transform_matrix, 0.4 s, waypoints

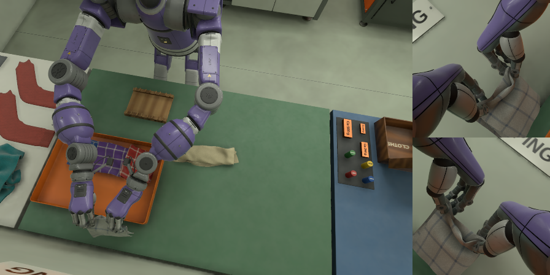R 819 -47 166, 63 6 -77, 71 36 61, 0, tips 16 38 125, 22 53 126, 4 53 126, -13 47 122. L 809 43 166, 63 -4 -77, -71 35 -60, 2, tips 16 -41 123, 21 -57 125, 4 -58 125, -13 -52 121. Base. Camera 784 312 971, -37 -5 -93, -19 98 2
right matrix: -0.310 0.709 0.634 0.819 0.933 0.356 0.057 -0.047 -0.186 0.608 -0.772 0.166; gripper: 0.000; thumb: 0.016 0.038 0.125; index: 0.022 0.053 0.126; middle: 0.004 0.053 0.126; ring: -0.013 0.047 0.122
left matrix: -0.298 -0.715 0.632 0.809 -0.935 0.352 -0.043 0.043 -0.192 -0.604 -0.773 0.166; gripper: 0.002; thumb: 0.016 -0.041 0.123; index: 0.021 -0.057 0.125; middle: 0.004 -0.058 0.125; ring: -0.013 -0.052 0.121
base: 0.000 0.000 0.000

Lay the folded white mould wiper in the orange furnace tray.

right matrix: -0.318 0.761 0.566 0.718 0.935 0.352 0.053 -0.049 -0.159 0.546 -0.823 0.060; thumb: 0.017 0.055 0.120; index: 0.020 0.041 0.122; middle: 0.005 0.047 0.123; ring: -0.013 0.048 0.122
left matrix: -0.311 -0.761 0.569 0.708 -0.935 0.352 -0.041 0.043 -0.169 -0.545 -0.821 0.061; gripper: 0.000; thumb: 0.016 -0.049 0.120; index: 0.020 -0.051 0.123; middle: 0.004 -0.054 0.123
